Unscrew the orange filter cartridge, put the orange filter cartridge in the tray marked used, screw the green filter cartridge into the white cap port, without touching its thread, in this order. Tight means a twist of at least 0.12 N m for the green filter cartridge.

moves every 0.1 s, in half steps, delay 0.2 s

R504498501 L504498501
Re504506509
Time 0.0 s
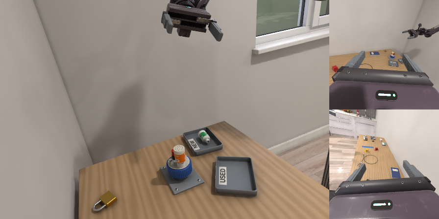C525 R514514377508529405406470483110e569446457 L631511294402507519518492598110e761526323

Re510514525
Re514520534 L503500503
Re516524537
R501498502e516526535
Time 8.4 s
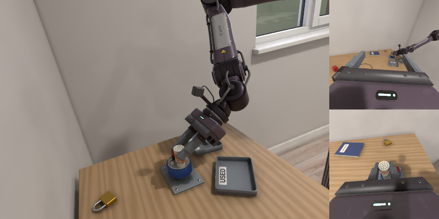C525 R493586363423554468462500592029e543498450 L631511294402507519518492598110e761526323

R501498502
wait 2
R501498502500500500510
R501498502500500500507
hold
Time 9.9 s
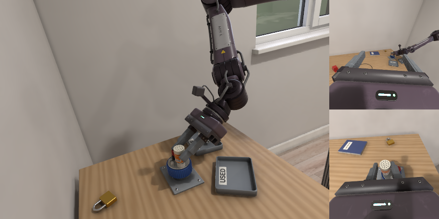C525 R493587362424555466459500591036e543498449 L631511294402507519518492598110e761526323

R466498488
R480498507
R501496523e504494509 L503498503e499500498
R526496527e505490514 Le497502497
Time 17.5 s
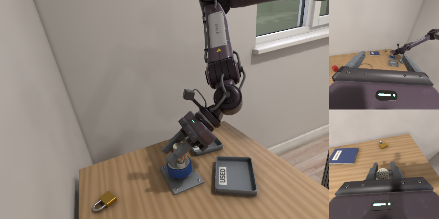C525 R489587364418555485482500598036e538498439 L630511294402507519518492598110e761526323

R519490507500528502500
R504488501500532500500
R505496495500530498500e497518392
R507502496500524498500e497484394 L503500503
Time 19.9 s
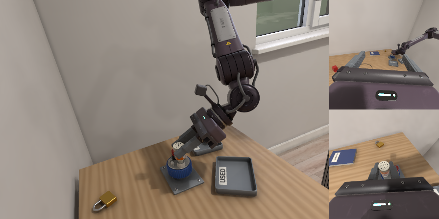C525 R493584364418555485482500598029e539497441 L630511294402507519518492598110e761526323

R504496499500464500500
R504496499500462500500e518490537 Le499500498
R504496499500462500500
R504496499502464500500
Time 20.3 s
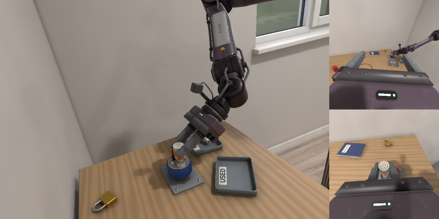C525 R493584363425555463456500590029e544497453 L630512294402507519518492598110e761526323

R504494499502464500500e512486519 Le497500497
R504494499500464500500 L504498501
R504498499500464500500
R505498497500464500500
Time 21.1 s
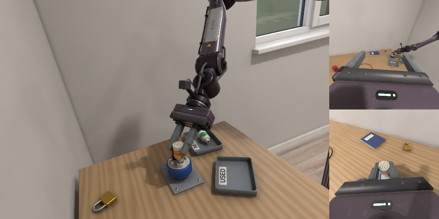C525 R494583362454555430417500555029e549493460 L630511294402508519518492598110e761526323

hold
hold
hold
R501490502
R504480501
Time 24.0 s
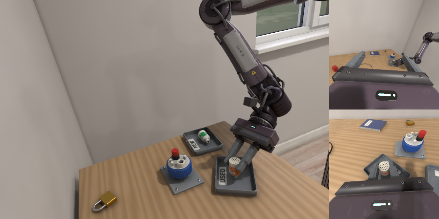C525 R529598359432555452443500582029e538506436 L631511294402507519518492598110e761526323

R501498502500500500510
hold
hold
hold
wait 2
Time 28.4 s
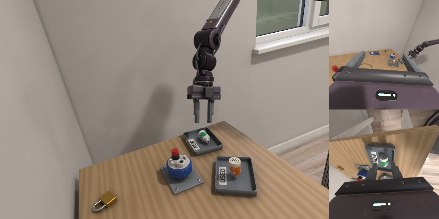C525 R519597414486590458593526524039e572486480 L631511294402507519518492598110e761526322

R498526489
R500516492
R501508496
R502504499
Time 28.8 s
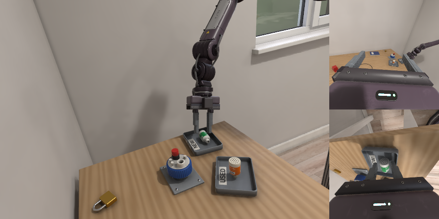C525 R517604411486589457594526524039e567489478 L630511294402508519518492598110e761526322

hold
R502498500
hold
R502498500500500500461
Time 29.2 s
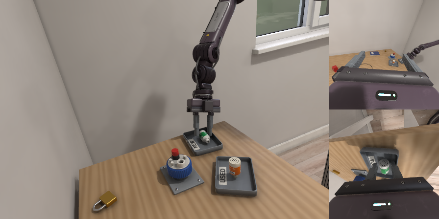C525 R517605411486589458594526524039e566489477 L630511294402507519518492598110e761526322

hold
hold
hold
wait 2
R501496502
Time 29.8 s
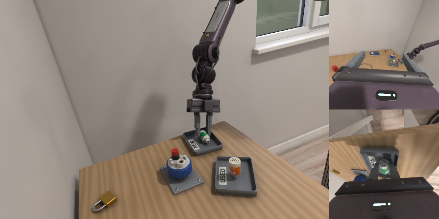C525 R517605411486589458594526524029e566489477 L630511294402507519518492598110e761526322

R501484502
R502468500501500502500
R501452496502494507500e521486513
R497442489503486513500
R491442479504476526500
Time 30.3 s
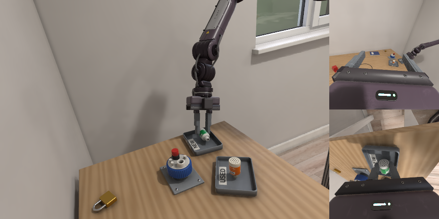C525 R517600411485590458593527525029e569487479 L630511294402507519518492598110e761526322

R486450472506468534500
R483454469506466536500
R481454469506464536500
R483452469507464539500
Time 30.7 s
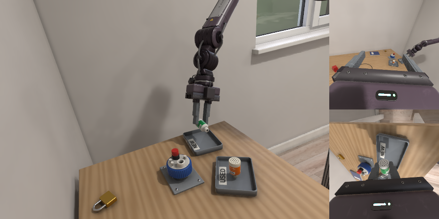C525 R514589405475587458579543543029e572483480 L631511294402507519518492598110e761526322

R483452469507466539500e509494504
R485452468507466539500
R486452466507464539500
R485452468507464539500
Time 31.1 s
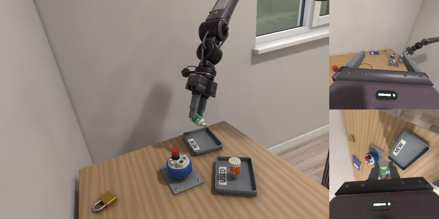C525 R510579398463581454549559564029e574480481 L630511294402507519518492598110e761526322

R485452468506464536500
R485456468506464536500
R485464468507464539500
R486484466507464539500e482510491
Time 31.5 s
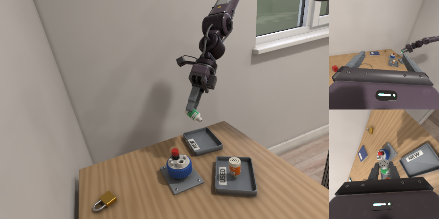C525 R506568391455572447511564576029e574478480 L631511294402507519518492598110e761526322

R486502466505466538500e474518489
R488512466505466538500e465518481
R487514468507464539500e464516479
R489514469507464537500
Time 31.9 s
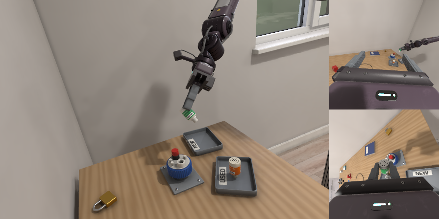C525 R502566383451561437472557577029e569480478 L631511294402507519518492598110e761526323

R490514467507464537500
R492516467507464539500
R492516467507464539500
R491514469507466539500
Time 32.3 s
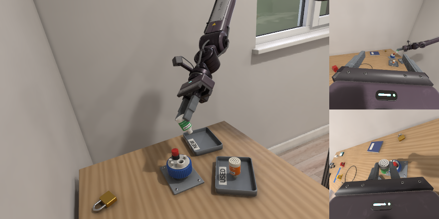C525 R499570375454551427437540567029e561484472 L630511294402507519518492598110e761526323

R491514469506466536500
R492516467506466536500
R493518471506468534500
R496520481504478524500
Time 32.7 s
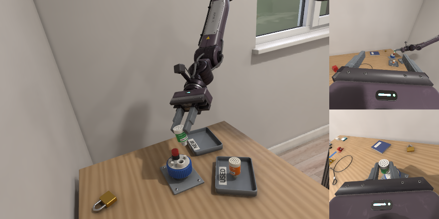C525 R497574368462543418414515548029e552488464 L630511294402508519518492598110e761526323

R500520492503490511500
R502516499501496504500
R502508500
R502504500
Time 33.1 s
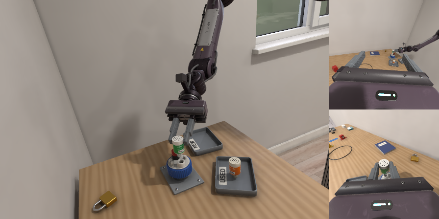C525 R495579364467540414407500536029e548491458 L630511294402508519518492598110e761526323

hold
hold
hold
R503504503499500498500
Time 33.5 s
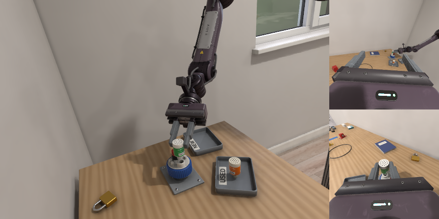C525 R495580364468540414406500535029e547491457 L630511294402508519518492598110e761526323

R503510503499500496500
R504510501
R504508501
R504504501
R502502500500504500500
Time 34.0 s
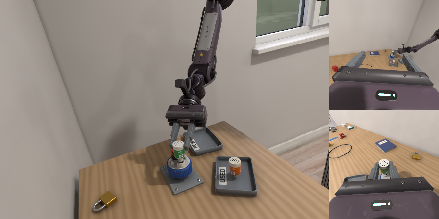C525 R496583364468540414406502535029e546492456 L630511294402508519518492598110e761526323

R503500503498516500500
R501500502500530500500
R501500502500534500500
R503500503500536498500
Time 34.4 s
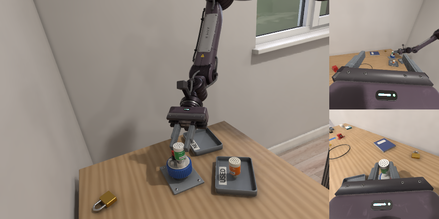C525 R496583364461540417410502543029e546492456 L631511294402507519518492598110e761526323

R503500503500536498500
R504500501499534498500
R504500501499534498500
R504500501498536500500
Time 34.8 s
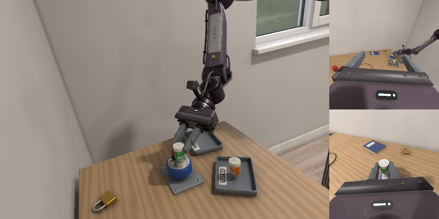C525 R495583364439540431426501567029e545493454 L630511294402507519518492598110e761526323

R502500500498536500500
R502500500499534498500
R504500501499528498500
R504500501498522500500
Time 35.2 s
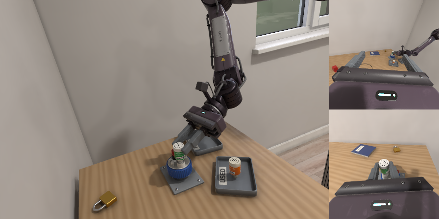C525 R495583364422540451447501585029e542496448 L631511294402507519518492598110e761526323

R504496501498512500500
R504492501
hold
hold
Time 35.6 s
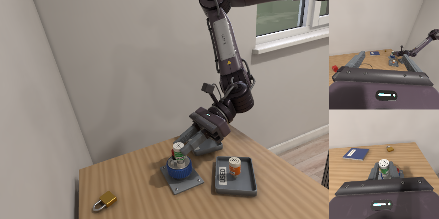C525 R495583364416540462459501591029e541498445 L630511294402508519518492598110e761526323

R504492501498500500510
R504492501498500500507
hold
hold
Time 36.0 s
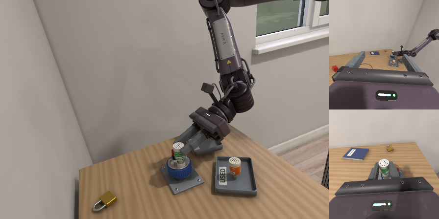C525 R495583364417540462459501591035e541497445 L630511294402508519518492598110e761526323

R502498499
R499506498504498493500
R495512497510498486500
R496514499511500482500
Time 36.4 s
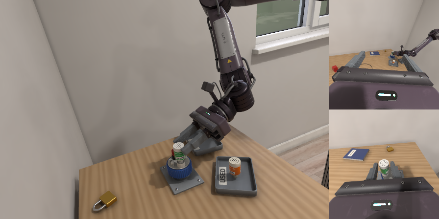C525 R495583364418542462459502591036e541497446 L631511294402507519518492598110e761526323

R498512501511500482500
R500508508507500489500
R497506512
R480504499500500498500
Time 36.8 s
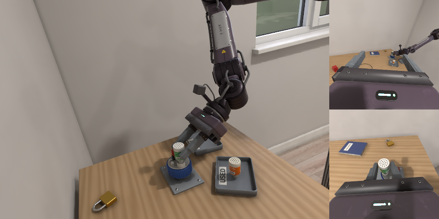C525 R494586364423554466459500591036e543495450 L630511294402507519518492598110e761526323

R458500488
R445498482
R449498481
R472498481 L501498502
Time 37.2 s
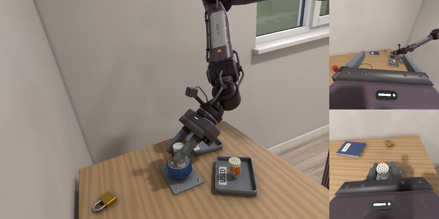C525 R487587361424555465459500591037e542496447 L631511294402507519518492598110e761526323

R500498482
R530496495
R548496514
R559496521 L505498503
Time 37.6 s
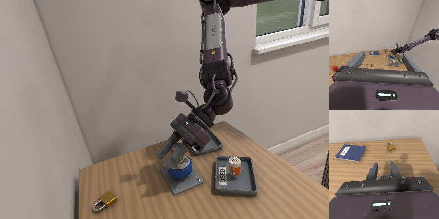C525 R485587359424555466459500591036e540497445 L630511294402508519518492598110e761526323

R556496522
R532498522 L504500501
R503500521
R474498506
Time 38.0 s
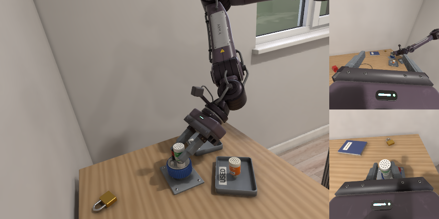C525 R495587363424555466459500591036e542495449 L631511294402507519518492598110e761526323

R456498487
R445498482 L502498500
R451498482
R474498481
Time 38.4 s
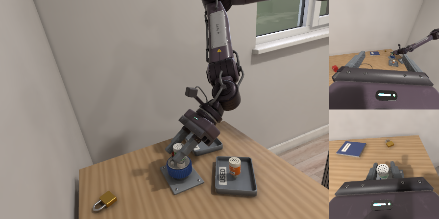C525 R487587361424555465459500591036e541496447 L631511294402507519518492598110e761526323

R502498482
R530496495
R548496514
R559496521 L506500501
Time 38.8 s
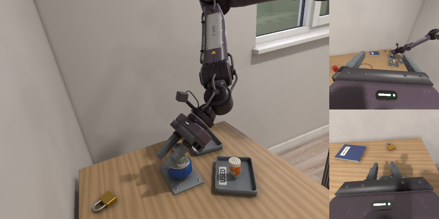C525 R485587359423555466459500591036e540497445 L630511294402508519518492598110e761526323

R556496522
R532498522 L504500501
R503500521
R474498506
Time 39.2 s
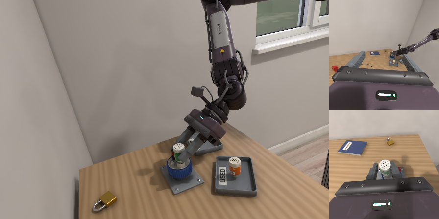C525 R495587363424555466459500591036e542495449 L631511294402507519518492598110e761526323

R457498490
R447498483
R449498481 L501498502
R472498479
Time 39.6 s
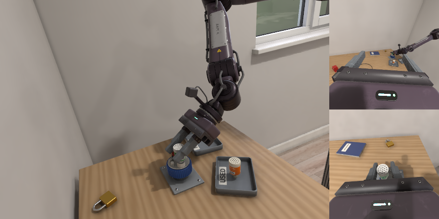C525 R486587360424555465459500591036e541496447 L631512294402507519518492598110e761526323

R502498482
R532496495
R548496516
R559496521 L506498501
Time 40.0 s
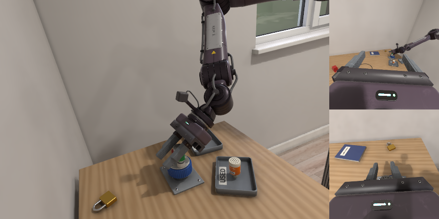C525 R485587359423555466459500591036e540497445 L630511294402508519518492598110e761526323

R554496522
R530498522
R503500521
R475498508
